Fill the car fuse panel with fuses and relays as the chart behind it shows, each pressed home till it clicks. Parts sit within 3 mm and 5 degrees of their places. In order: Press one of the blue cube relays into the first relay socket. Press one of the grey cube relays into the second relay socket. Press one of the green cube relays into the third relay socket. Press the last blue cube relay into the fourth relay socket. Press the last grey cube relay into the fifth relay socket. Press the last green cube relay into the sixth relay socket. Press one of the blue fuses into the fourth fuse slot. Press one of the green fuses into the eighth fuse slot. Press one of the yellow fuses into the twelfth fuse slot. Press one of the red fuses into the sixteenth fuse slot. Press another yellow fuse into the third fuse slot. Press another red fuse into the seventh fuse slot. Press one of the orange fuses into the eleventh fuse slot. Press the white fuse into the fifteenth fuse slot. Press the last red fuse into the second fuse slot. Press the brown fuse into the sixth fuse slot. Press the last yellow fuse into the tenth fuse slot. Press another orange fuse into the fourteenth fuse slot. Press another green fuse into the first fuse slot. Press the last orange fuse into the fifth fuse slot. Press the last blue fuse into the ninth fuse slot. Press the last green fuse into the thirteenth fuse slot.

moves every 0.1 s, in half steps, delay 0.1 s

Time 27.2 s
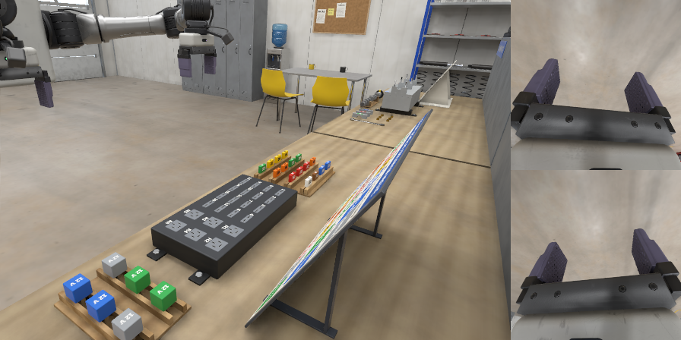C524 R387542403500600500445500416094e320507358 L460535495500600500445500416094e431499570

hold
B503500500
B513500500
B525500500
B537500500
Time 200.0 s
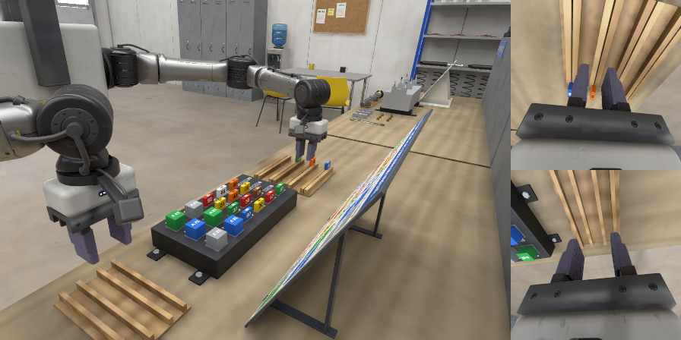C524 R451574340500600500445500416040e373536318 L543586467500600500416500554022e490535531

L537516576e493504526
L526518552
L518522528
L508516510
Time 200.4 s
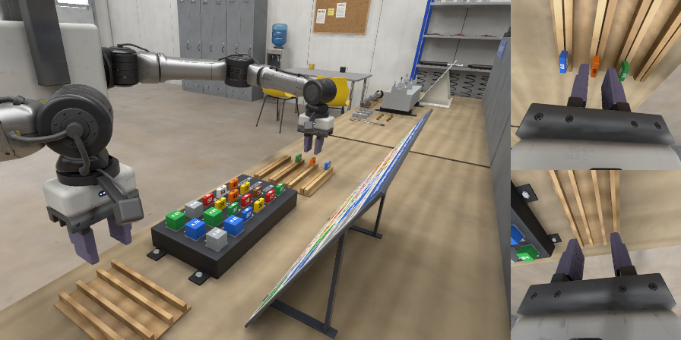C524 R451574340500600500445500416040e373537318 L550590482500600500416500554022e489536535

L501506503
hold
hold
L500512500
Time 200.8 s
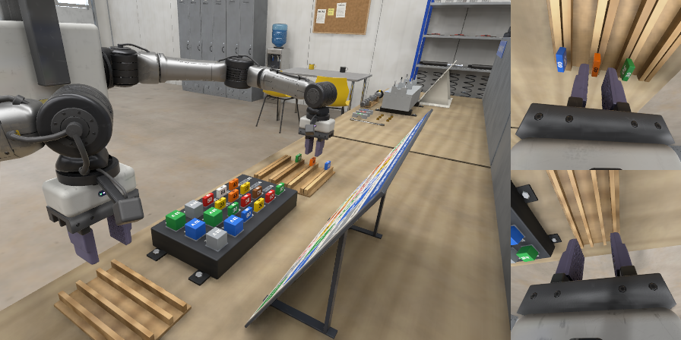C524 R451574340500600500445500416040e373537318 L550590482500600500416500554022e489537535

L500526500
L498536499
L498538499
L500524500
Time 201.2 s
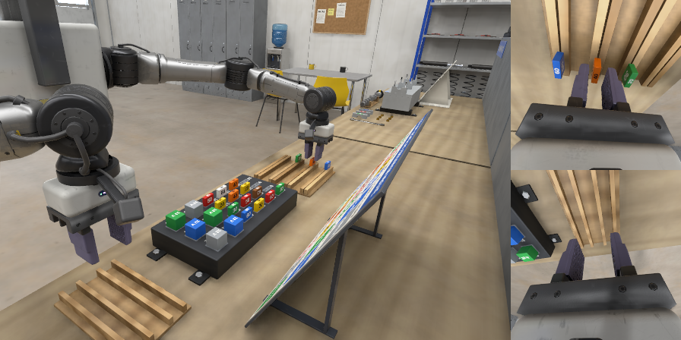C524 R451574340500600500445500416040e373537318 L550596482500600500416500554022e489539534

L500508500
hold
hold
L500500500500500500478
hold
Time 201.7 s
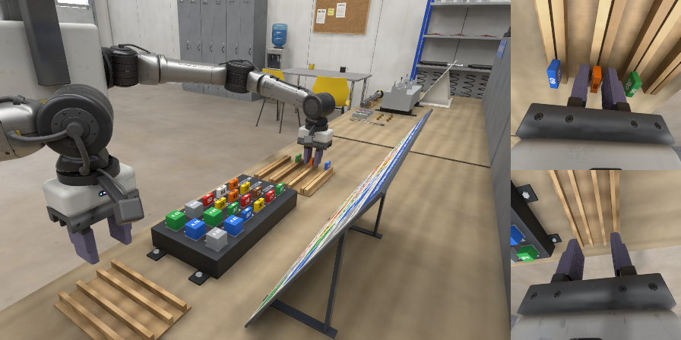C524 R451574340500600500445500416040e373537318 L550598482500600500416500554022e489540534

hold
hold
hold
hold
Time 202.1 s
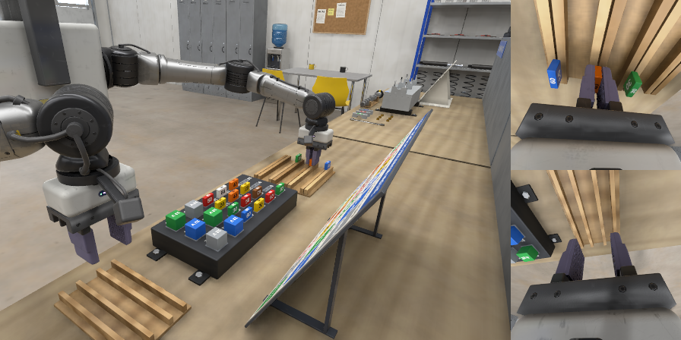C524 R451574340500600500445500416040e373537318 L550598482500600500416500554008e489540534

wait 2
L498478499
L495456492
L480446471
L462450445
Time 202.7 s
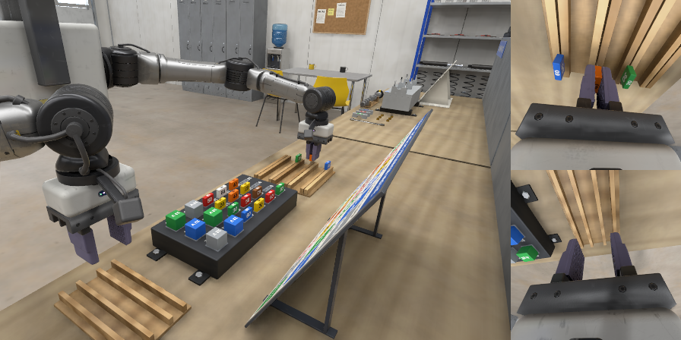C524 R451574340500600500445500416040e373537318 L549591479500600500416500554008e489537535

L447464426e509480482
L444478417
L442488416
L442494416
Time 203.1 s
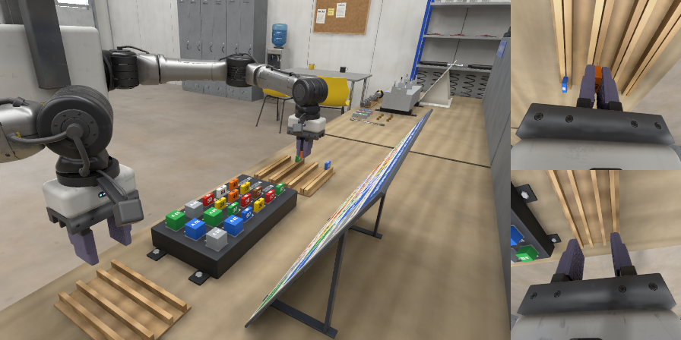C524 R451574340500600500445500416040e373538318 L537585462500600500416500554008e491535529

L440502415
L440502415
L440500415
L442500416e509496442
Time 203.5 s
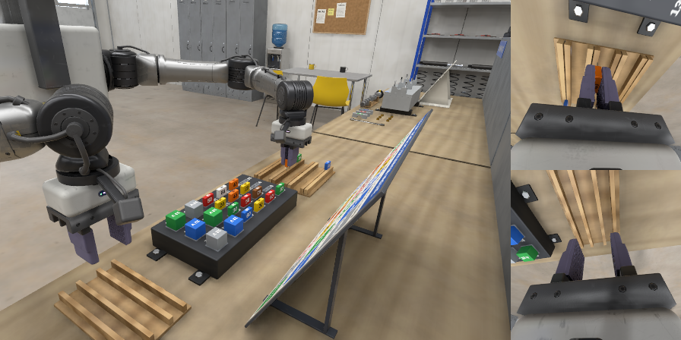C524 R451574340500600500445500416040e373538318 L524585444500600500416500554008e493536519

L444502420
L448506425
L462516448
L477516469
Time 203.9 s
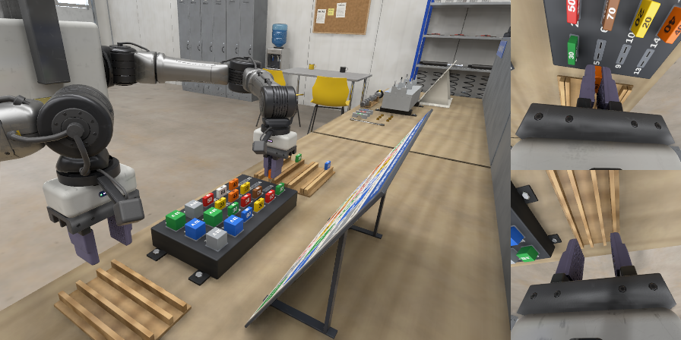C524 R451574340500600500445500416040e373536318 L513587427500600500416500554008e494536508

L491512487
hold
hold
hold
L500500500
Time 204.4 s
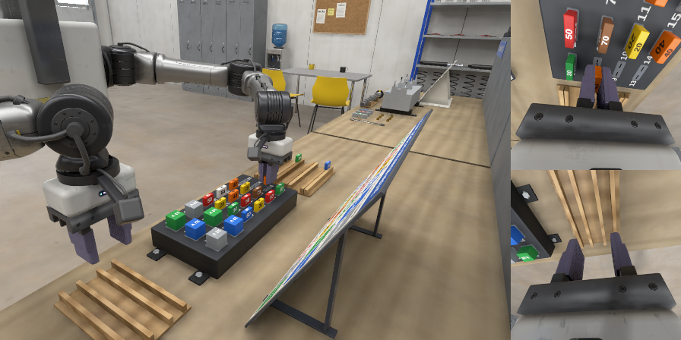C524 R451574340500600500445500416040e373536318 L512588426500600500416500554008e494537506

L500502500
L500506500
L500508500
L500512500
L500514500
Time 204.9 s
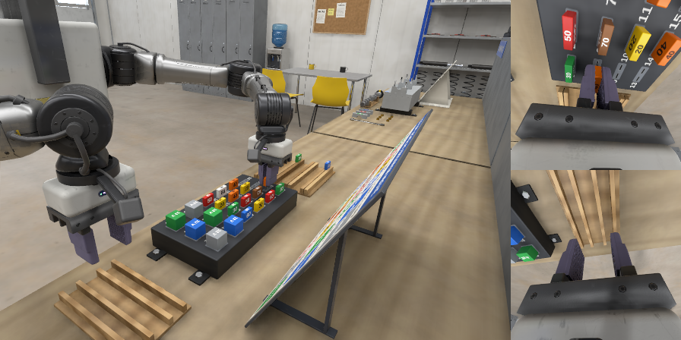C524 R451574340500600500445500416040e373536318 L512590426500600500416500554008e494538506

hold
hold
hold
Re502508501 L500516500e501514498
L500526500e499522502
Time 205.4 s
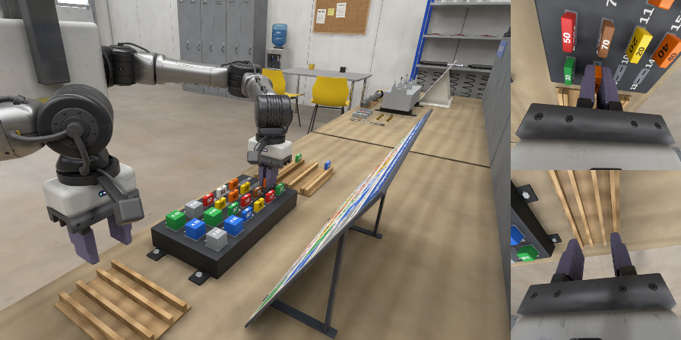C524 R451574340500600500445500416040e373537318 L512590426500600500416500554008e494539506

L500530500e499518497
L500534500
L499532502
hold
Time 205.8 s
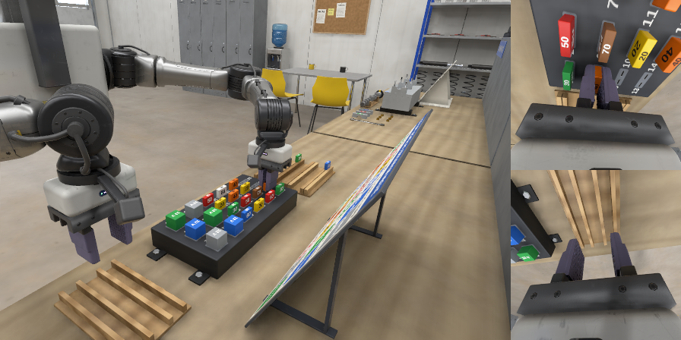C524 R451574340500600500445500416040e373537318 L512592426500600500416500554008e494541506

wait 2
L500514500
L500504500
L500500500
L500496500
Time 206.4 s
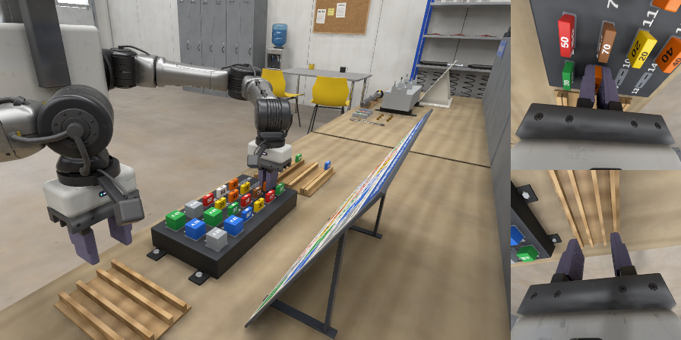C524 R451574340500600500445500416040e373537318 L512592426500600500416500554008e494541506

hold
hold
L500496500500500500514
hold
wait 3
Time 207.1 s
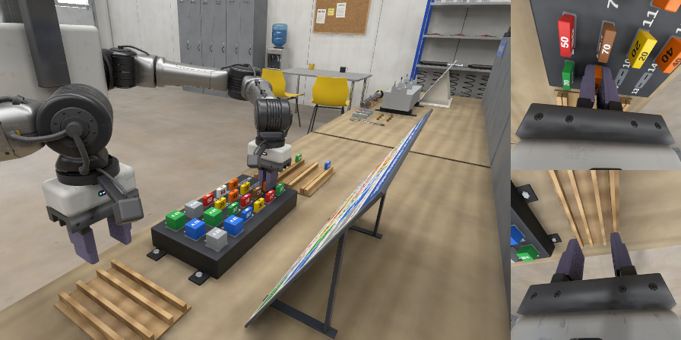C524 R451574340500600500445500416040e373537318 L512592426500600500416500554016e494540506

hold
hold
hold
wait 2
L504480505
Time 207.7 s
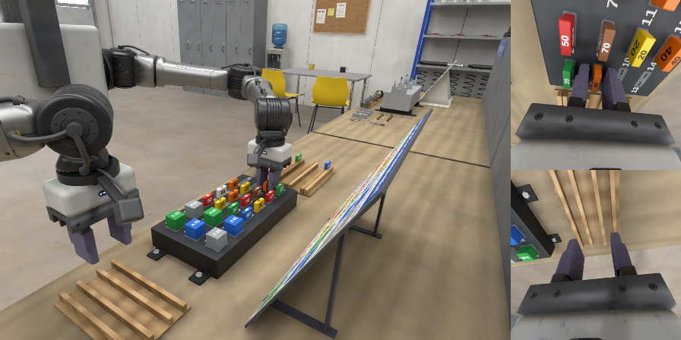C524 R451574340500600500445500416040e373537318 L512592426500600500416500554022e494540506

L513464513
L537468535
L558486558
L569496570
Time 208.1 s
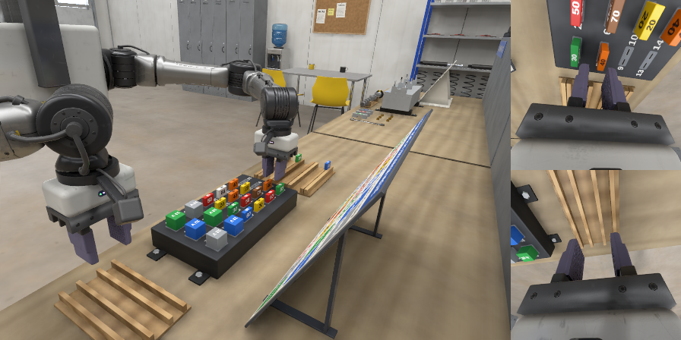C524 R451574340500600500445500416040e373537318 L520586434500600500416500554022e494538511

L573498572
L573500572e495490537
L572500569
L574500570501500498500
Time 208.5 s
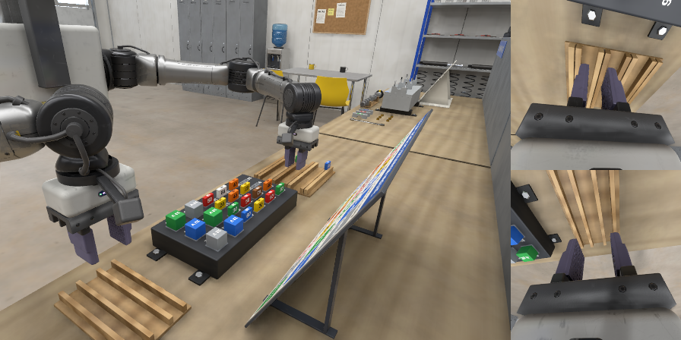C524 R451574340500600500445500416040e373538318 L535586449499600500416500555022e493537519

L573500572
L573502572
L571502571
L569504567
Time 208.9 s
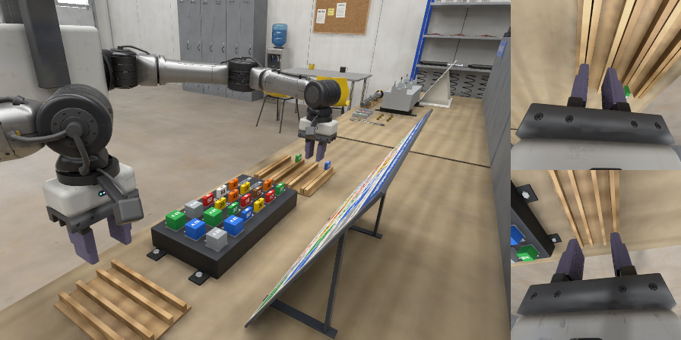C524 R451574340500600500445500416040e373537318 L551586465500600500416500555022e492537522

L563510561
L544520542e504504486
L524524522e501504491
L509518508e500504496
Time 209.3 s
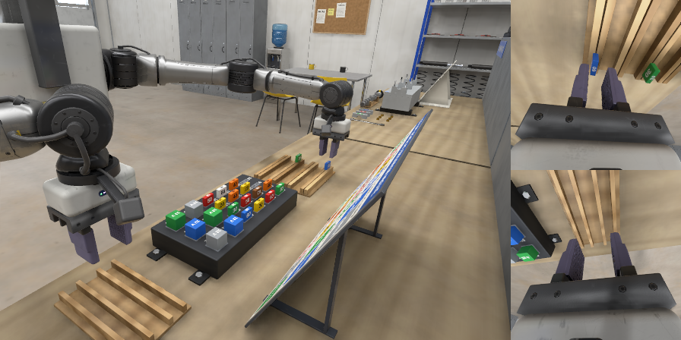C524 R451574340500600500445500416040e373537318 L561589475500600500416500554022e493538520

hold
hold
hold
hold
L501512498
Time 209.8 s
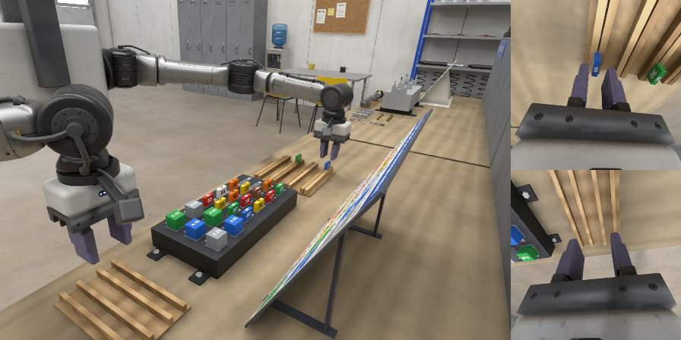C524 R451574340500600500445500416040e373537318 L561590475500600500416500554022e493539520

L501524498
L498536499
L497538501
L499526502
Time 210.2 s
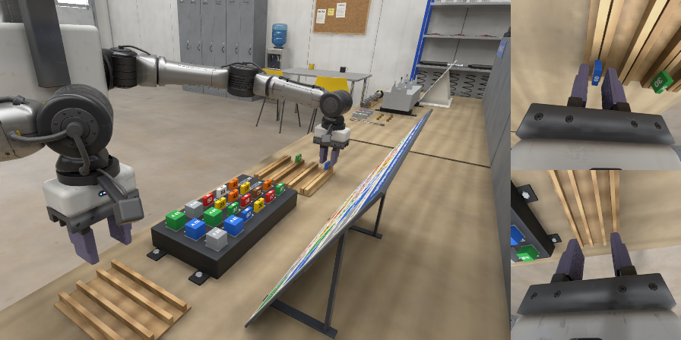C524 R451574340500600500445500416040e373537318 L561598475500600500416500554022e493542519

hold
hold
hold
L500500500500500500478
hold
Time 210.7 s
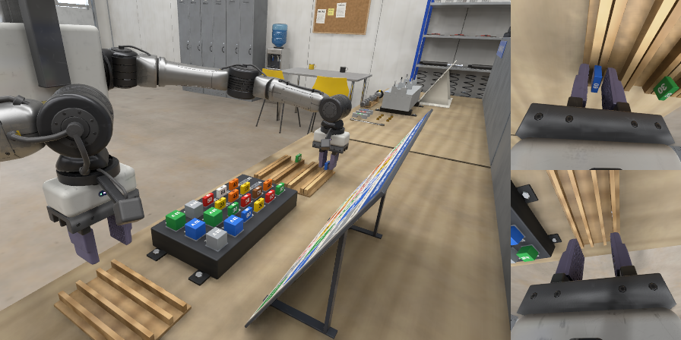C524 R451574340500600500445500416040e373537318 L561598475500600500416500554022e493542519

hold
hold
hold
hold
hold
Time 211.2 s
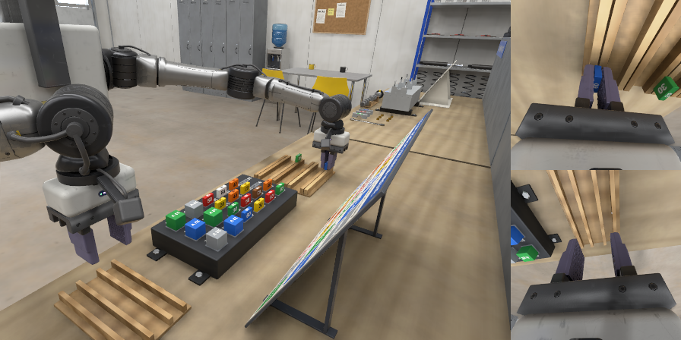C524 R451574340500600500445500416040e373537318 L561598475500600500416500554008e493542519

hold
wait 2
L498476499
L493454493
L470444476
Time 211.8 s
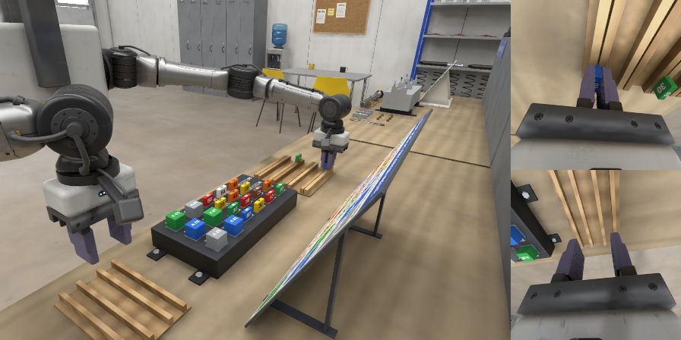C524 R451574340500600500445500416040e373537318 L561595475500600500416500554008e493540520

L442450456e498472525
L423466442
L416480435
L414490434
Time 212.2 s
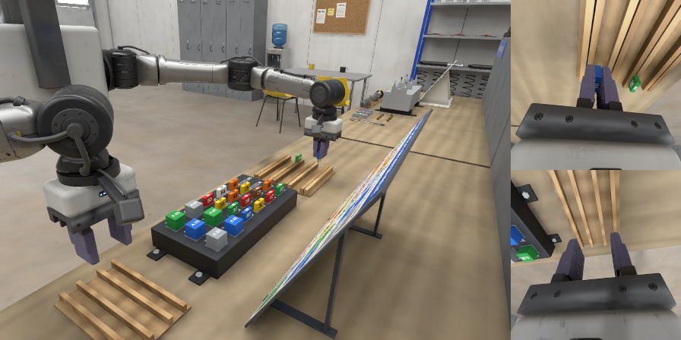C524 R451574340500600500445500416040e373538318 L548586465501600500416500555008e492536525

L414498434
L412502433
L412502433e505500477
L415500432e505498473
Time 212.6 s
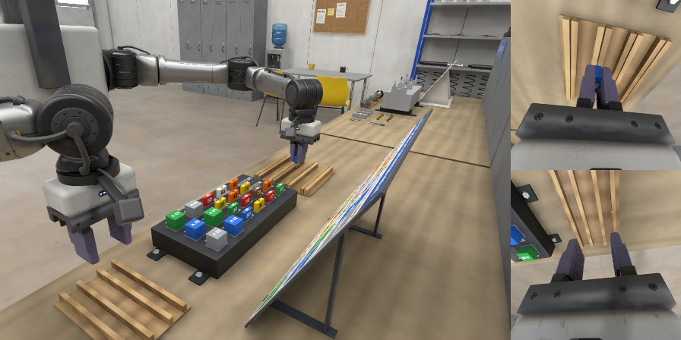C524 R451574340500600500445500416040e373537318 L529585450501600500416500554008e492537523

L415500432e506500468
L418504436e506502464
L423504442
L444512457
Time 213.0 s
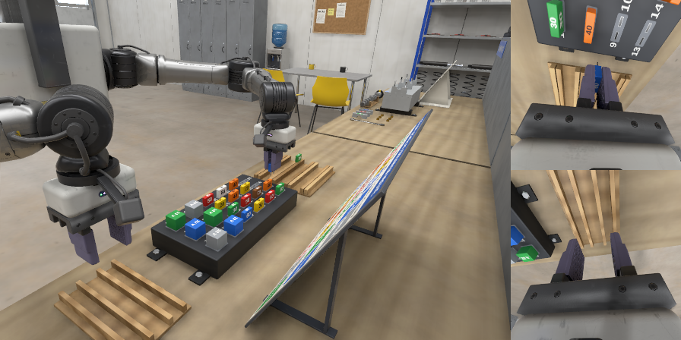C524 R451574340500600500445500416040e373538318 L511585436500600500416500554008e494537515

L467518474
L484514488
hold
hold
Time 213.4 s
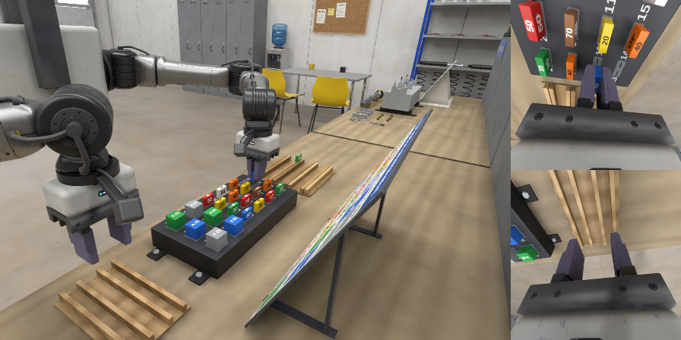C524 R451574340500600500445500416040e373538318 L505588431500600500416500554008e494539512

hold
L502502501
hold
L499506502
L499508502
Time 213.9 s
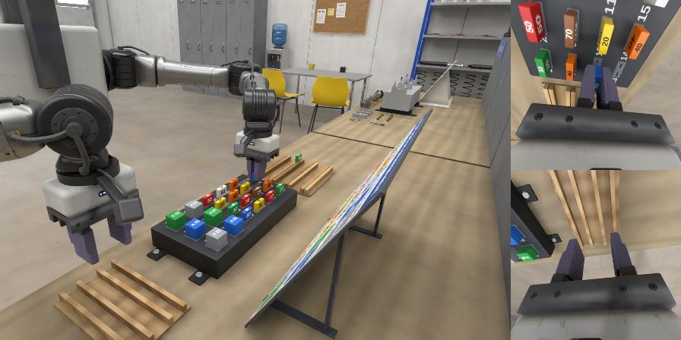C524 R451574340500600500445500416040e373538318 L505588431500600500416500554008e494539512

L500512500
L500514500
L500510500
hold
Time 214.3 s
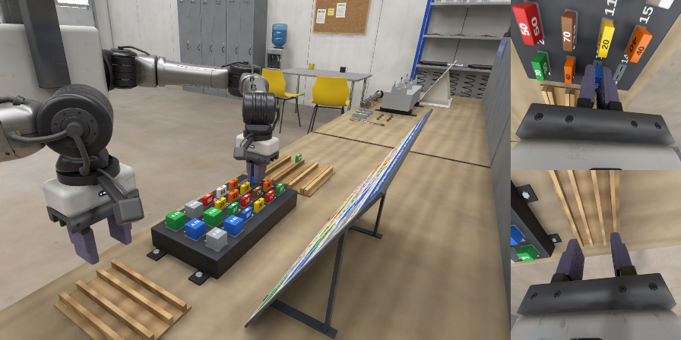C524 R451574340500600500445500416040e373538318 L505590431500600500416500554008e494540512

hold
L500514500
L500522500
L500528500
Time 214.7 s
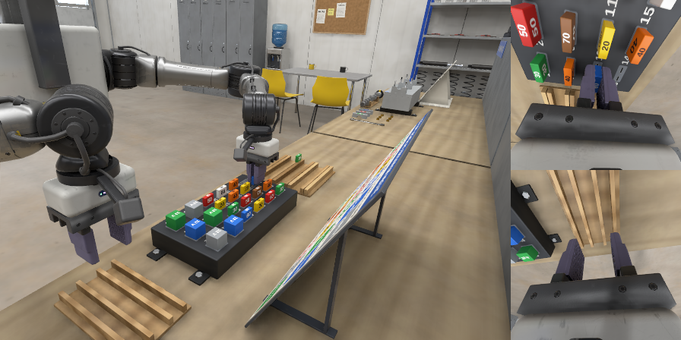C524 R451574340500600500445500416040e373538318 L505591431500600500416500554008e494541512

L500528500
L500526500
hold
hold
L500514500
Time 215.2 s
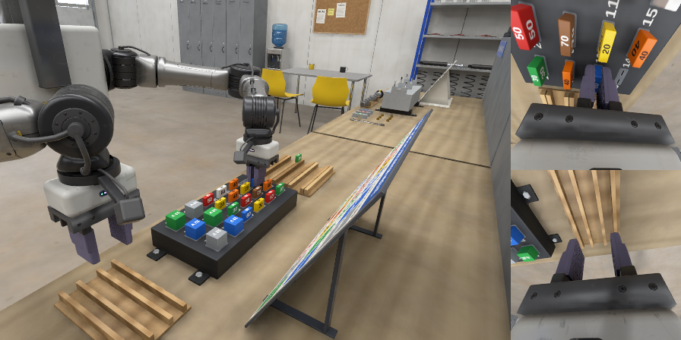C524 R451574340500600500445500416040e373538318 L505592431500600500416500555008e494541512

L500504500
L500500500
L500496500
hold
hold
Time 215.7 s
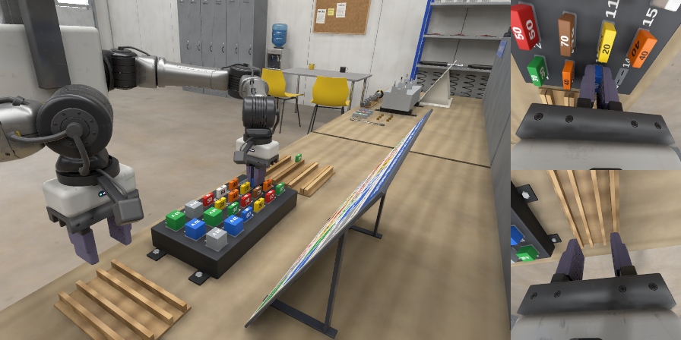C524 R451574340500600500445500416040e373538318 L505592431500600500416500554008e494541512

L500496500500500500514
hold
hold
hold
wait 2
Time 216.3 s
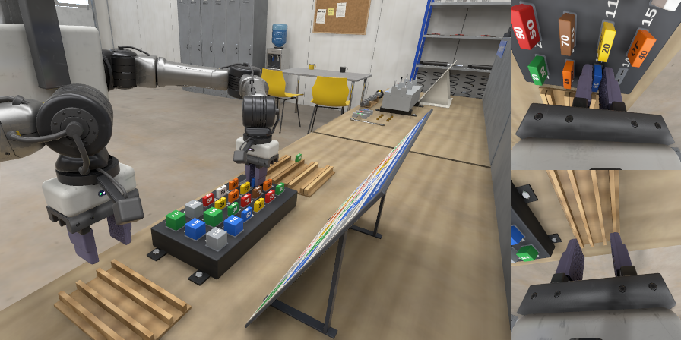C524 R451574340500600500445500416040e373537318 L505592431500600500416500554022e494541512

hold
hold
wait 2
L504482505
L509464515
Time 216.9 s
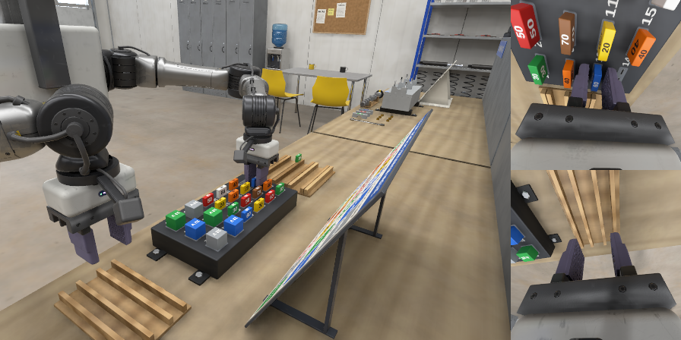C524 R451574340500600500445500416040e373538318 L505590432500600500416500554022e494540512

L526468540
L543484567e492482557
L549494583
L552498585
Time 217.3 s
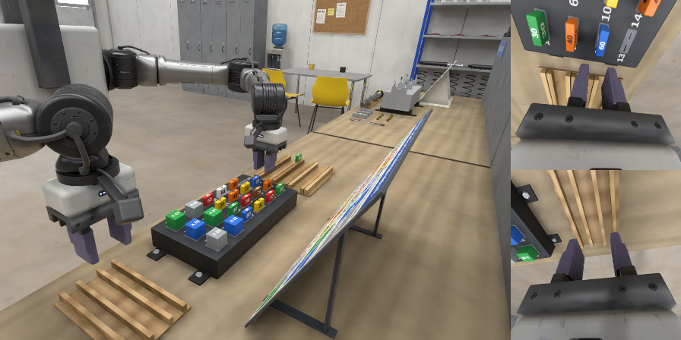C524 R451574340500600500445500416040e373537318 L513585444500600500416500555022e492537523

L552502585
L552500585
L552500585
L552500585
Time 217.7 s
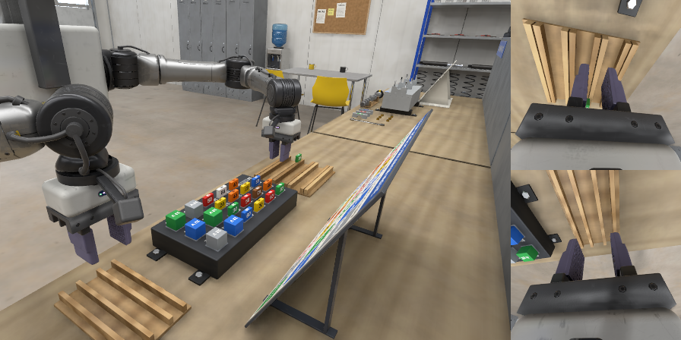C524 R451574340500600500445500416040e373538318 L526586465500600500416500555022e488537536

L553500584e481494545
L553502584e481494540
L551508580e483498534
L544514573e489498524
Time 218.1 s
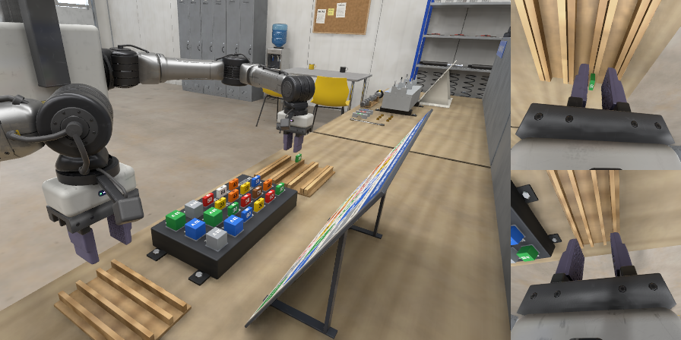C524 R451574340500600500445500416040e373537318 L536586481500600500416500554022e484536545

L530518550e493500515
L516522527e495508508
L507516511
hold
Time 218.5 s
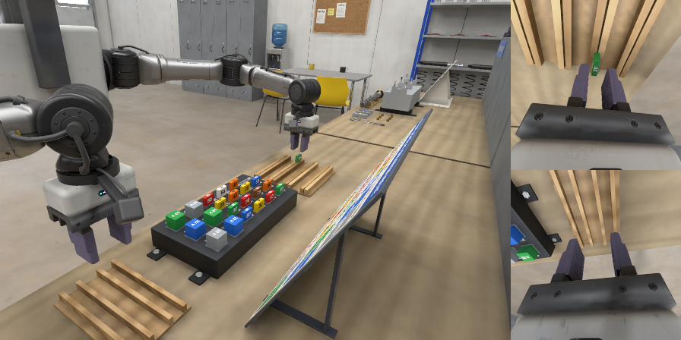C524 R451574340500600500445500416040e373537318 L540590489500600500416500555022e483537547

hold
hold
L501512498
L499526497
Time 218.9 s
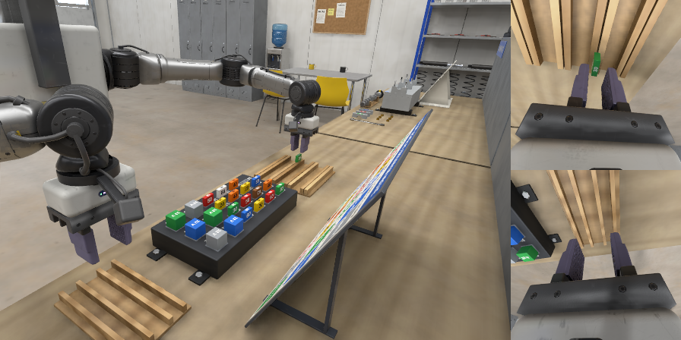C524 R451574340500600500445500416040e373537318 L540591489500600500416500554022e483537547

L498536499
L499538502
L500524500
L500508500
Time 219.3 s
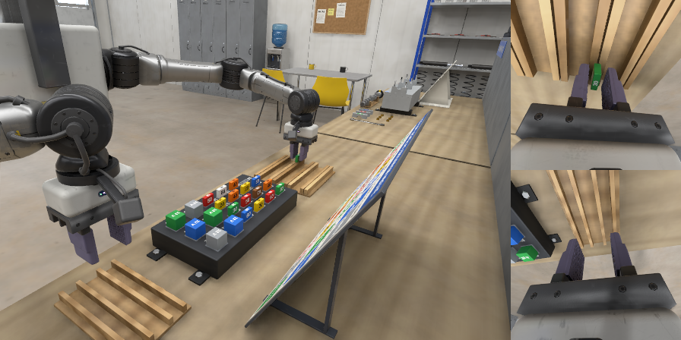C524 R451574340500600500445500416040e373537318 L540598489500600500416500554022e483540546

hold
hold
L500500500500500500478
hold
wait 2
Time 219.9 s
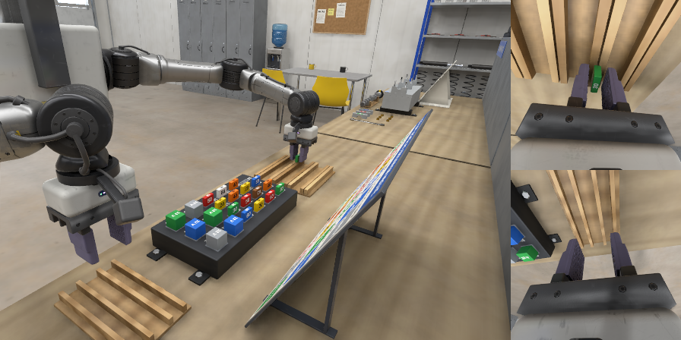C524 R451574340500600500445500416040e373537318 L540598489500600500416500554022e483540546

hold
hold
hold
hold
